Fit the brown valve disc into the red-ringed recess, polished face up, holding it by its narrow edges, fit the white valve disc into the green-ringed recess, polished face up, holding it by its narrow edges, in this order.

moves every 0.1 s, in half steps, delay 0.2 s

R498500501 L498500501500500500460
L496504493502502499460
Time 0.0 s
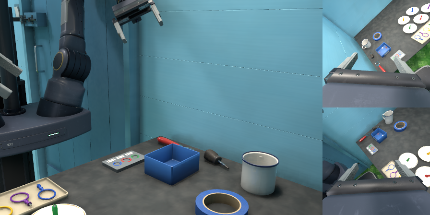C515 R418535422568567530522521405110e324461449 L485508489537564433410543491110e409469585

L493514481504504500460
R500498500 L490528464507506500460
L487540447510510501460
L481550434513514502460
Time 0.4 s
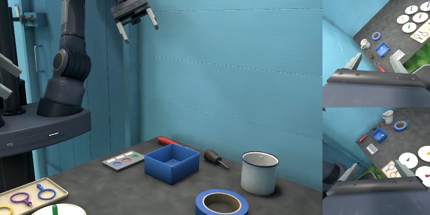C515 R418535422568567530521521405110e324461449 L484511486536565434410543493079e410468584

L479556426514516503470
L479556424514516503500
L478558422514516503500
L479556426513516502500
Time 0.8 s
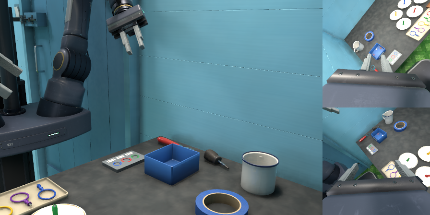C515 R418535421568567530521521405110e324461449 L480522472528572437409541507027e421463575

L482548436510514501500
L483538449508512502500
L488526465505508501500
L493514481503506501500
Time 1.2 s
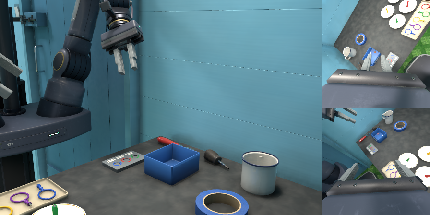C515 R418535421568567530521521405110e324461449 L477534456520579441410538521027e436461561

L496504493
hold
hold
hold
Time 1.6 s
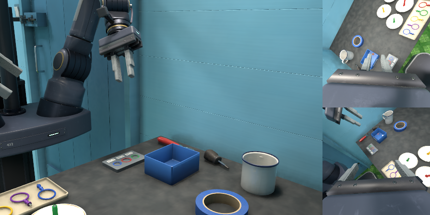C515 R418535421568567530521521405110e324461449 L475537452517580442411537525027e442462555

hold
L498498504
hold
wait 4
Le492496495
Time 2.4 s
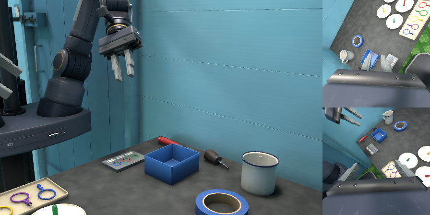C515 R418535421568567530522521405110e324461449 L475537453517580442411537525027e442462556

hold
hold
Le492498495
hold
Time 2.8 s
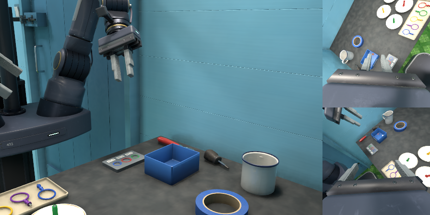C515 R418535421568567530522521405110e324461449 L475536452517580442411537525027e441461555

hold
Le490496495
hold
hold
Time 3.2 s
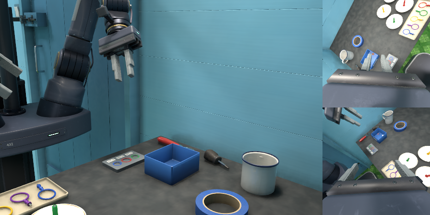C515 R418535421568567530521521405110e324461449 L475537453517580442411537525027e440461555

Le491496494
hold
hold
hold
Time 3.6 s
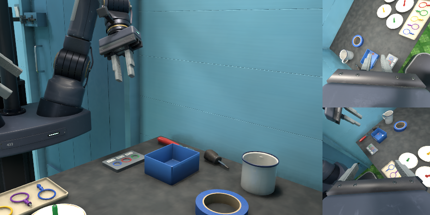C515 R418535421568567530522521405110e324461449 L475537452517580442411537525027e438460553

hold
L500500500
L509508495503502501500
L521520488504506500500
L534536479505510501500e509498434
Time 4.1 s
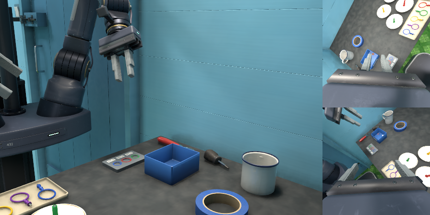C515 R418535421568567530521521405110e324461449 L475537452517580442411537525027e437460553

L546550472508512502500e522504417
L553558468511516503500
L557568470512518504500
L558574472510518505500
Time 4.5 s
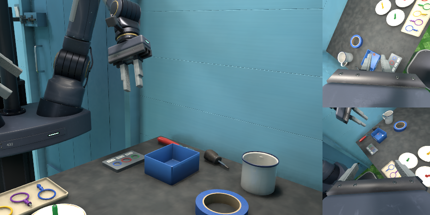C515 R418535421568567530521521405110e324461449 L483544448513583445412535533027e440460540

L555576476509518504500
L554580481509518504500
L549582489509518504500
L540576497509518504500
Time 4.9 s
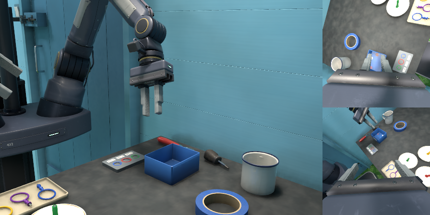C515 R418535421568567530521521405110e324461449 L495560441503588452416528547027e453467522

L530568503507516503500
L520552506504510502500
L513534506503506501500
L505516504503504501500
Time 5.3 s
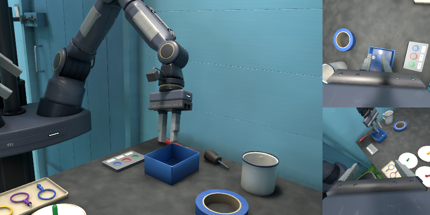C515 R418535421568567530521521405110e324461449 L505578439494591458423522560027e465479512

hold
hold
hold
hold
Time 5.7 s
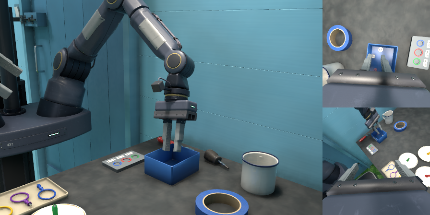C515 R418535421568567530521521405110e324461449 L506582440491591460425520563027e468482510

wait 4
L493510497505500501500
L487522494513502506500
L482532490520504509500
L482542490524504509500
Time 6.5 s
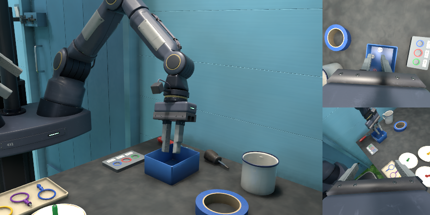C515 R418535422568567530521521405110e324461449 L505584440490592463425517563027e468483509

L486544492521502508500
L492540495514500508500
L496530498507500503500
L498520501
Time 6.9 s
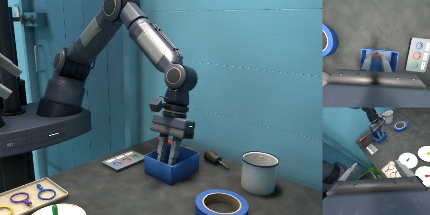C515 R418535421568567530521521405110e324461449 L503593437483596478425502566027e468490498

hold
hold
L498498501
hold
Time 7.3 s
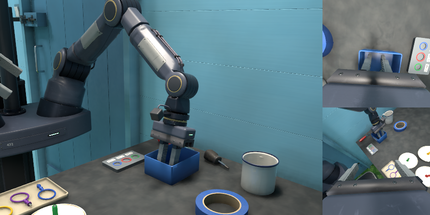C515 R418535421568567530521521405110e324461449 L502597437483596480425500566027e469494495

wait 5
L501496506501508497500
L503494512501518495500
L502494515503526493500
L503496517503532493500
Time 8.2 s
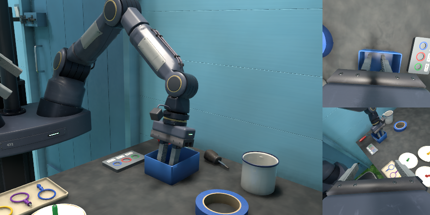C515 R418535421568567530521521405110e324461449 L503597438483597480427501568027e469494495

L505496516502534492500
L506494517503534489500
L503494517504534491500
L503496517504536491500
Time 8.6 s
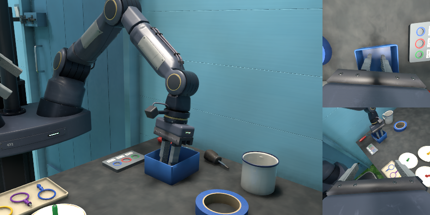C515 R418535421568567530522521405110e324461449 L504596441484598486444503583027e469493496

L503498517504534491500
L503498517504532491500
L503500517504534491500
L503500517502536492500
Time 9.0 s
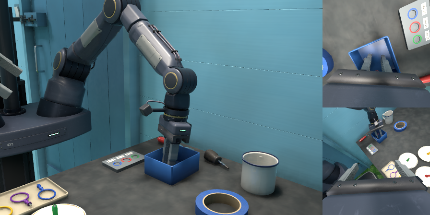C515 R418535421568567530522521405110e324461449 L505595444489599492468504595027e468492497

L505500516502534492500
L504502518504534491500
L503504517504532491500
L502504515502530492500
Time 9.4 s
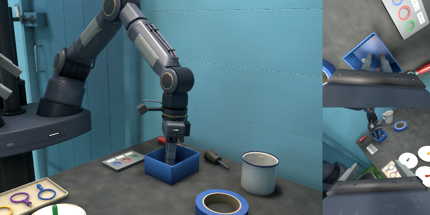C515 R418535421568567530522521405110e324461449 L506595448494600496494503600027e468491498

L503506512502526492500
L501506509501518495500
L499504505501510497500
hold
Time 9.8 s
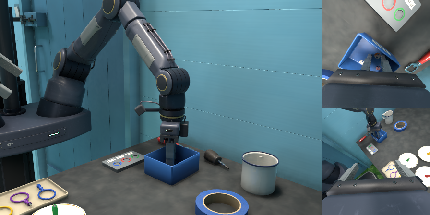C515 R418535421568567530522521405110e324461449 L506597450500600499517501599027e467489499

hold
hold
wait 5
L498502501
L498506504
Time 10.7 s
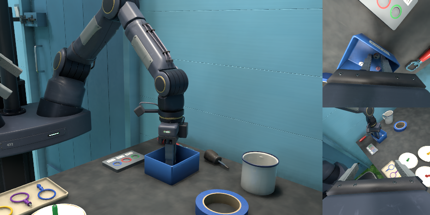C515 R418535421568567530522521405110e324461449 L506597451501600500521500598027e467489499

L498506504
L499504503500498500500
L498502501
hold
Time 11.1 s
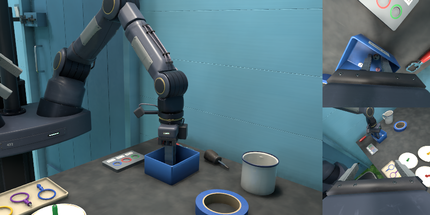C515 R418535421568567530521521405110e324461449 L506599451501600500521500598027e468490498

hold
L498498501500500500497
hold
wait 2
L499498503500500500497
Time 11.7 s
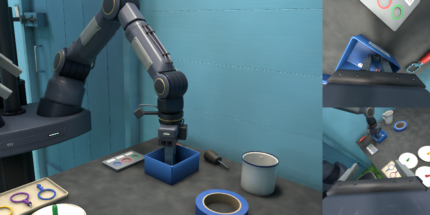C515 R418535421568567530521521405110e324461449 L506599451501600500520500598027e468490498

hold
L501500502500500500497
hold
L498498501
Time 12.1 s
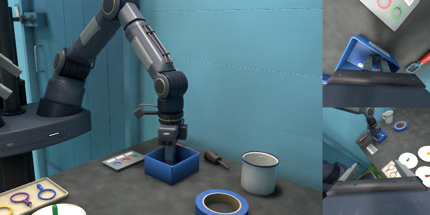C515 R418535421568567530522521405110e324461449 L506599451501600500520500598020e468490498

hold
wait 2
L500488500
L499476498
L499460494
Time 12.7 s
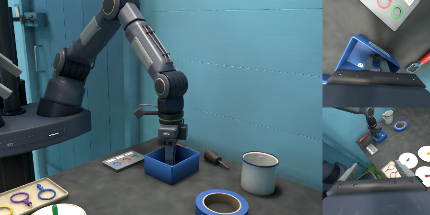C515 R418535421568567530522521405110e324461449 L506599451501600500520500598020e468490498

L498446489500502500500
L482434494500510500500
L462432502500518500500
L440448513500522500500
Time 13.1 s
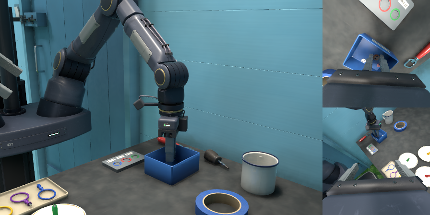C515 R418535421568567530522521405110e324461449 L506591450501600500520500598020e466487500

L425472522500522500500
L419496528500522500500
L417516529500522500500
L426534529500522500500
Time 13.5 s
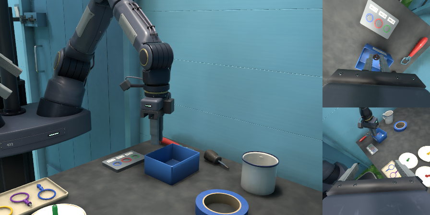C515 R418535421568567530522521405110e324461449 L494580452501600500535500594020e459477506

L435544523500520500500
L454546516501514502500
L471542510501510502500
L487532506
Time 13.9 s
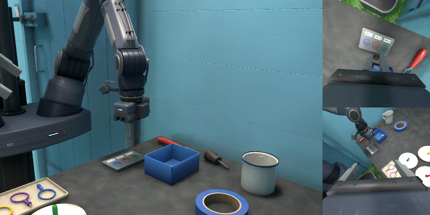C515 R418535421568567530522521405110e324461449 L478587457501600499550500587020e454473509

L495520503
hold
L499500503
hold
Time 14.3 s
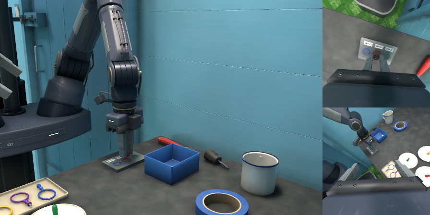C515 R418535421568567530521521405110e324461449 L474594458501600500554500584020e455475505

hold
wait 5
L498510501
L499518503
L499516503
